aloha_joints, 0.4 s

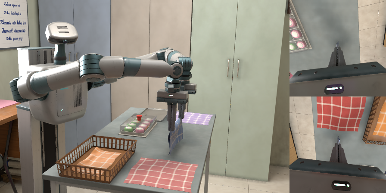R joints 109 -1 -108 58 -64 85 -52, 700 59 132, 0 1 -100, -96 -28 0, 2. L joints 112 41 -106 93 -73 87 -24, 642 256 133, 0 -2 -100, 96 28 0, 2. Torso joints 557. Base. Camera 1389 -1148 569, -56 80 -21, 82 57 2
[1.962, 0.710, -1.850, 1.618, -1.273, 1.519, -0.422, 0.02, 1.910, -0.011, -1.885, 1.016, -1.110, 1.483, -0.903, 0.02, 0.557, 0.000, 0.000, 0.000]

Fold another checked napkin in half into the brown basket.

[1.997, 0.677, -1.825, 1.612, -1.237, 1.559, -0.390, 0.03, 1.953, 0.034, -1.868, 1.057, -1.095, 1.517, -0.904, 0.02, 0.557, 0.000, 0.000, -0.001]
